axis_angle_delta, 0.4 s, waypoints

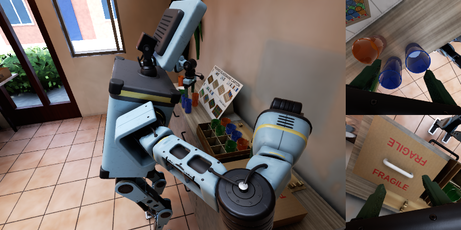R 421 -358 212, 0 1 -100, -67 74 1, 70. L 376 359 141, 1 0 -100, -74 -68 0, 82. Base. Camera 24 -684 689, 17 81 -56, 97 -23 -3

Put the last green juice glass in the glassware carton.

left position: -2.1 14.1 0.3; rotation: 0.61 0.80 0.00 0.1
base: 0.0 0.0 0.0
